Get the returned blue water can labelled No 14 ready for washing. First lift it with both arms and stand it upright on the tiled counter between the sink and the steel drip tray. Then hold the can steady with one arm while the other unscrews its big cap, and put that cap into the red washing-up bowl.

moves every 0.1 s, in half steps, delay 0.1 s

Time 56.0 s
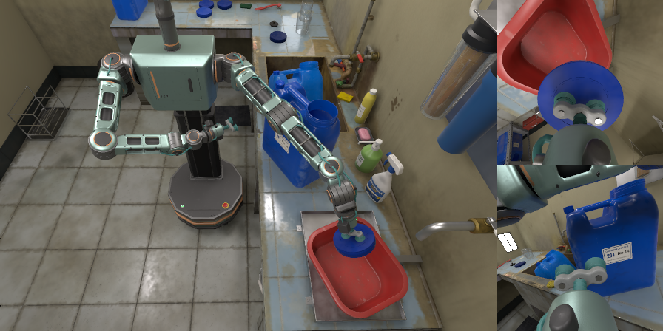C554 R490722463587500549549500413040e372705418 L594728337538582458571445457000e538682429

R506548499e488546500 L508550493e493538497
R503556498e489550502 L506558494e492542495
R499554498e489546502 L501554495e493540497
R497544499e491540501 L500542496e493536497
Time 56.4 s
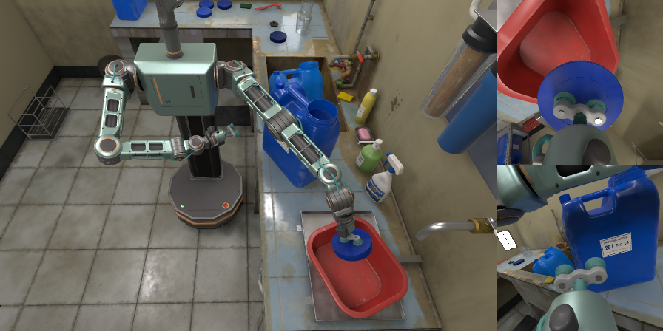C554 R492733463587501549549500413040e372715418 L595739337538582458572445457000e538691429

R494536501e496538500 L496534498e496536498
R494538501e497542499 L495536499e497540499
R500542500e500544500 L497542499e499542498
R503544498e502542499 L503546501e500542500
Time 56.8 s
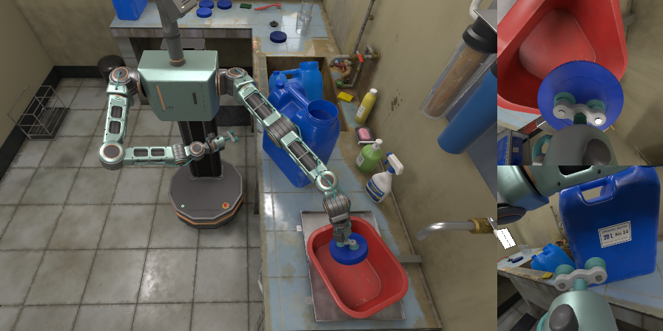C554 R490741463587500549549500413040e371724418 L594747336538582458571445457000e537700428

R506548499e500544500 L505550501e500544500
R506546499e500546500 L507548500e500544500
R504548500e498548501 L503550498e499546498
R500542500e498542501 L502544499e497542499
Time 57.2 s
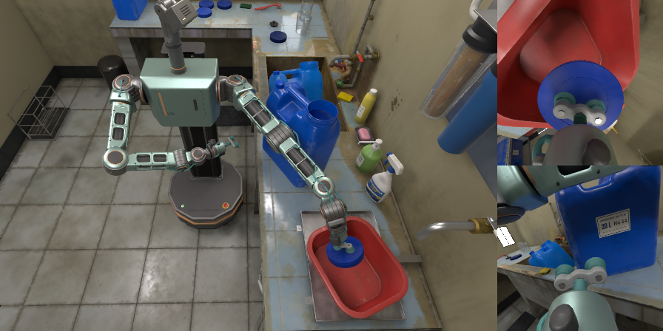C554 R491751463587500549549500413040e371734418 L595757336538582458571445457000e537709429

R498542501e500542500 L497542499e499542498
R498544501e500544500 L497542499e500544500
R502546499e500544500 L502544499e500546500
R503544498e500544500 L504544500e500544500
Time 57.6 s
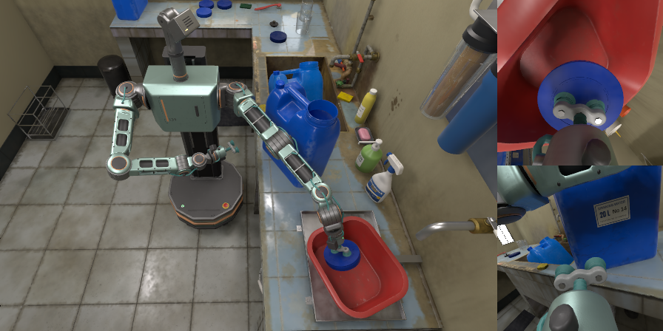C554 R491761463587500549549500413040e371743418 L594767336538582458571445456000e537719429

R502544499e500544500 L503546501e500544500
R500540500e500544500 L500542500e499542498
R500534500e499540498 L499534498e499540498
R500526500e499530498 L500526500e500530500
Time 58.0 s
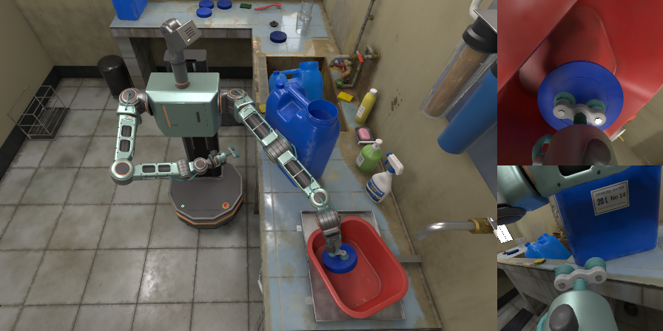C554 R491769463587500549549500413040e371752418 L595776336538582458571445457000e537728429

R502514499 L503516501e500514500
hold
hold
hold
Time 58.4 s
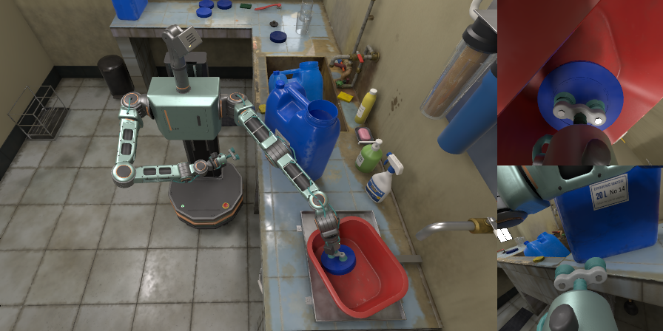C554 R491772463587500549549500413040e371754417 L595778336538582458571445457000e537729429

hold
hold
L500506500
L500508500e498500497
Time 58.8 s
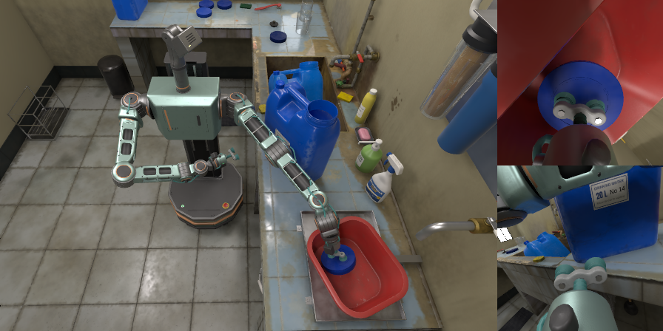C554 R491772463587500549549500413040e371754418 L595778336538582458571445457000e537729428

L500510500e498500497
L500512500e496498498
L500512500e498502497
L500512500e499504498
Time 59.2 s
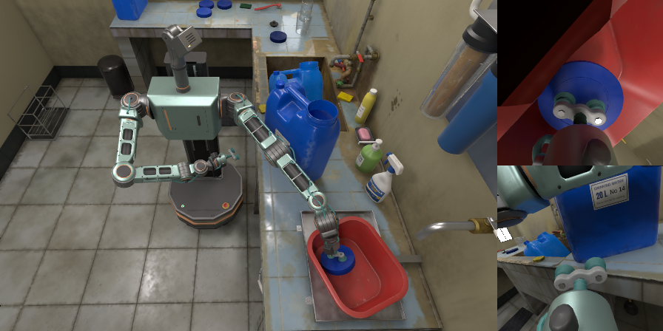C554 R491772463587500549549500413040e371754417 L595780336538582458571445457000e536729428

L502512499e499506498
L502512499
L501512502
L500512500
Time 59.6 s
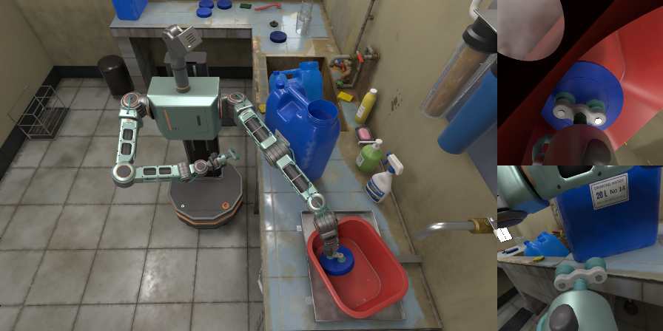C554 R491772463587500549549500413040e371754417 L595783336538582458571445457000e536730428

L500514500
L502500499
hold
hold
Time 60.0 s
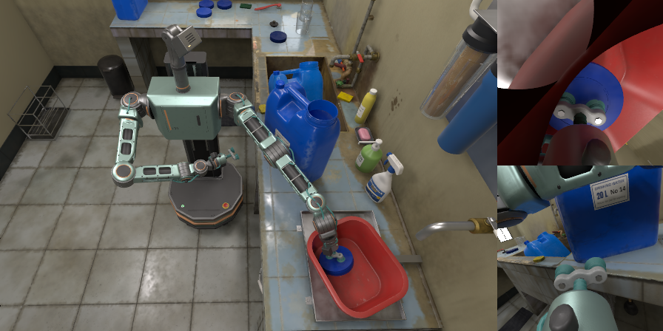C554 R491772463587500549549500413040e371754417 L595782336538582458571445456000e536730428

hold
hold
hold
L502502499500500500530
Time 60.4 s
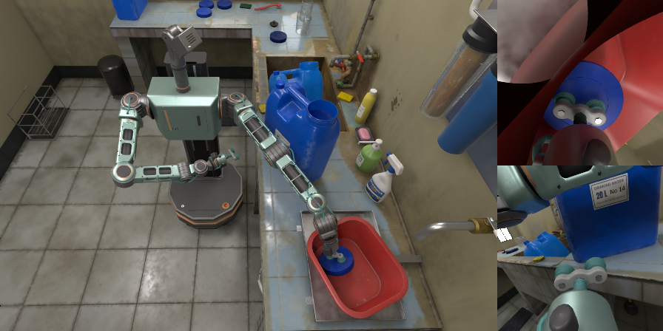C554 R491772463587500549549500413040e371754417 L595783336538582458571445457000e536730428

hold
hold
hold
hold
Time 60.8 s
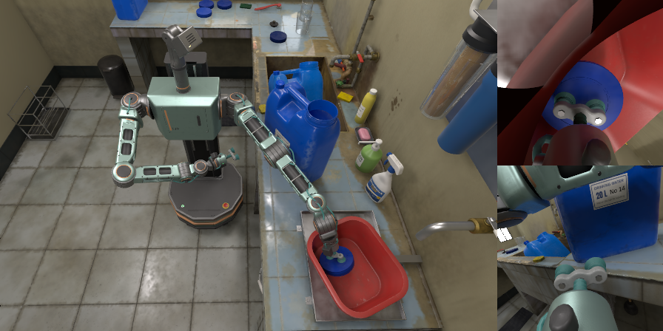C554 R491772463587500549549500413040e371754417 L595783336538582458571445456040e536730428

hold
hold
L500496500
L500492500
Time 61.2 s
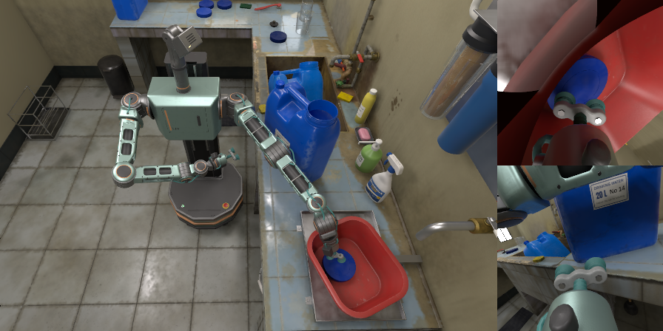C554 R491772463587500549549500413040e371754417 L595783336538582458571445457040e536730428

L500486500
L500486500
hold
hold
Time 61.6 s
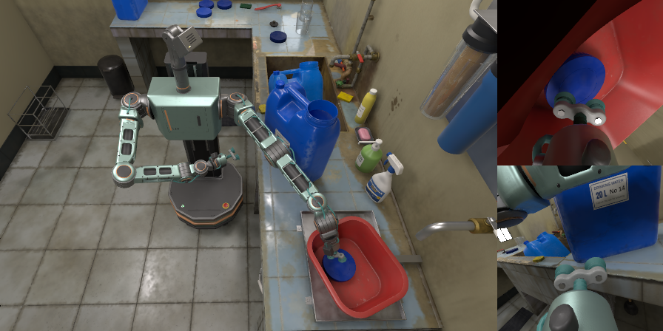C554 R491772463587500549549500413040e371754417 L595781336538582458571445457040e536729428

hold
L498498501
hold
R498494501 L498494501
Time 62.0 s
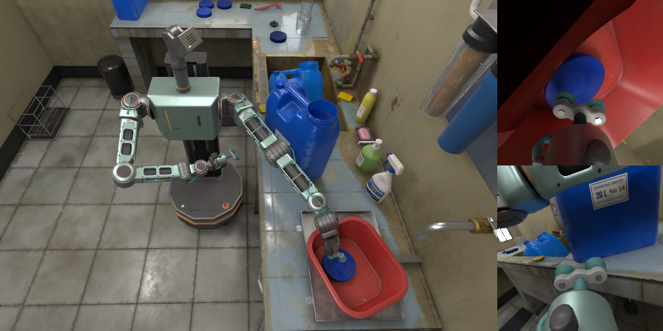C554 R491772463587500549549500413040e371754417 L595780336538582458571445457040e536728428

R500486500e500486500 L500486500e504496502
R500474500e500474500 L500474500e504484502
R500464500e500464500 L501464502e501470502
R498456501e499460498 L498454501e500460500
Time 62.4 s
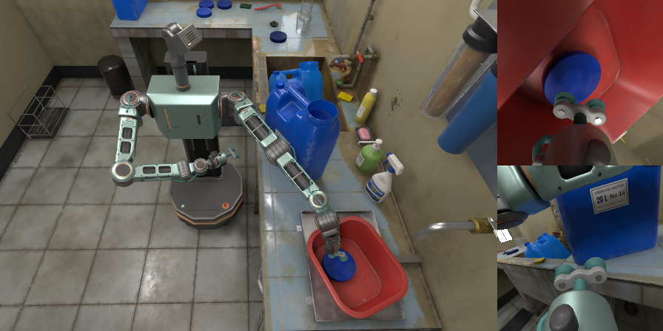C554 R491767462587500549549500413040e371749417 L595775336538582458571445457040e536724428

R498458501e500460500 L498456501e500460500
R500460500e500460500 L500460500e499460498
R500460500e500462500 L500462500e499462498
R500466500e500466500 L500466500e500466500
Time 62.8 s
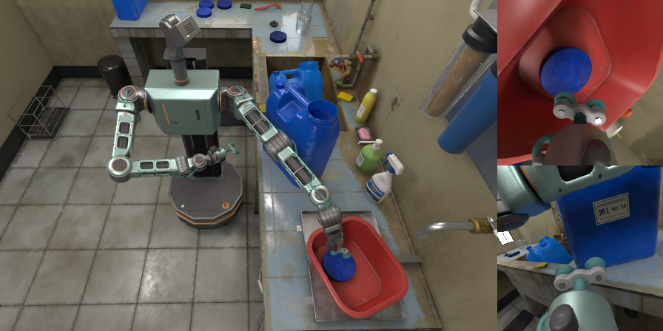C554 R491758462587500549549500413040e371740417 L595766336538582458571445457040e536716428

R500468500e501468502 L500468500e500468500
R501462502e501464502 L500464500e500462500
R501458502e500458500 L500458500e500458500
R498456501e500456500 L498454501e500456500
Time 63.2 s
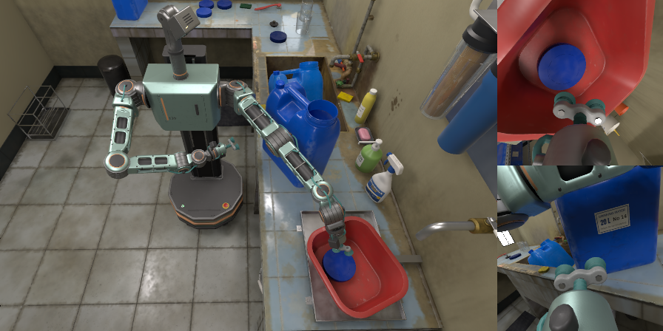C554 R491750463587500549549500413040e371733417 L595758336538582458571445457040e536708428

R498460501e500458500 L498458501e500458500
R500458500e500458500 L500458500e500458500
R500456500e500456500 L500458500e500458500
R500456500e500456500 L500456500e500456500
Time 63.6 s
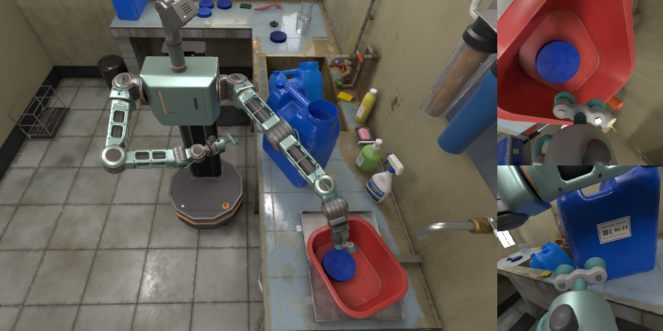C554 R491741463587500549549500413040e371723417 L595749336538582458571445456040e536698428

R500454500e500456500 L498452501e500454500
R498456501e500456500 L498454501e500456500
R498460501e500458500 L500458500e500460500
R500460500e500460500 L500460500e500460500
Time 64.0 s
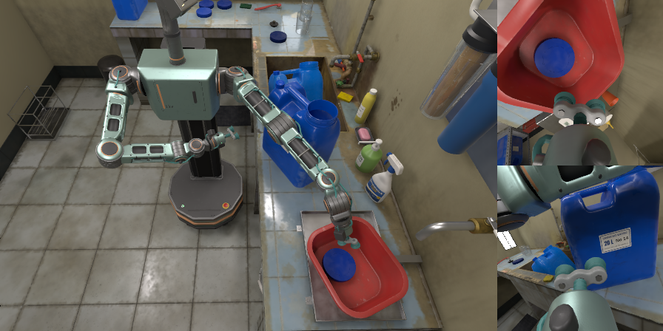C554 R491731463587500549549500413040e371714417 L595740336538582458571445457040e536689428

R500460500e500462500 L500462500e500460500
R500462500e500462500 L500462500e500460500
R500462500e500460500 L500460500e500460500
R498464501e501462502 L500464500e500462500
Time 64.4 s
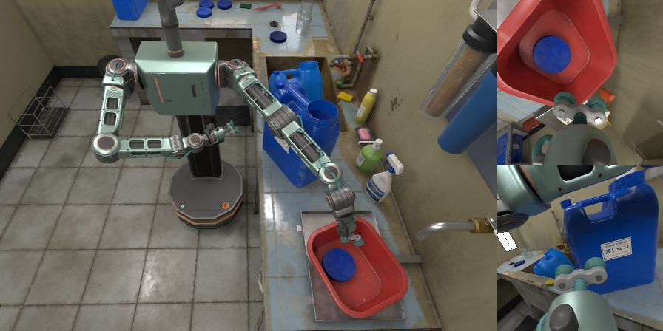C554 R491723462587500549549500413040e371706417 L595731336538582458571445457040e536681428

R498474501e501470502 L498474501e500472500
R500486500e500484500 L498486501e500484500
Le500494500
hold
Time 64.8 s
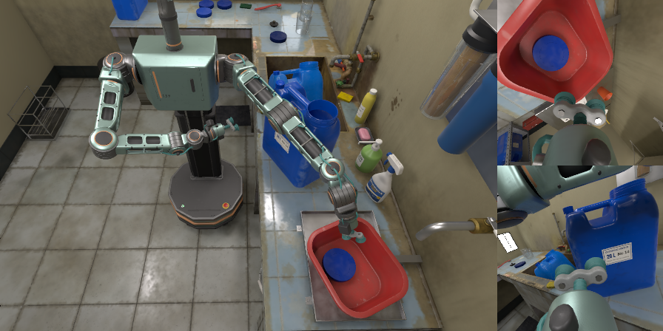C554 R491719463587500549549500413040e371701417 L595728336538582458571445457040e536677428

hold
hold
hold
hold
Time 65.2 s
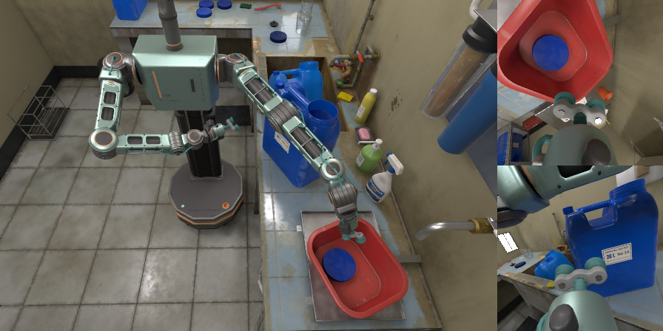C554 R491719463587500549549500413040e371701417 L595728336538582458571445457040e536677428

L500498500
hold
hold
hold
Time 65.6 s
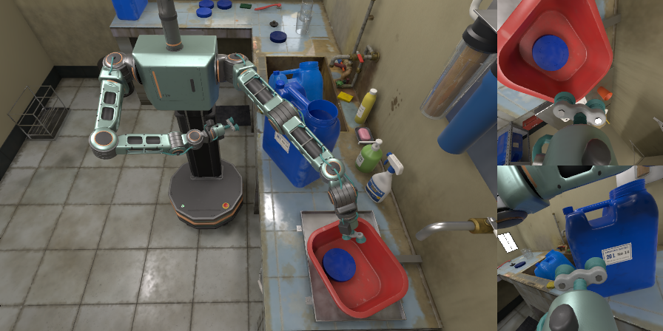C554 R491719463587500549549500413040e371701417 L595728336538582458571445457040e536677428

done
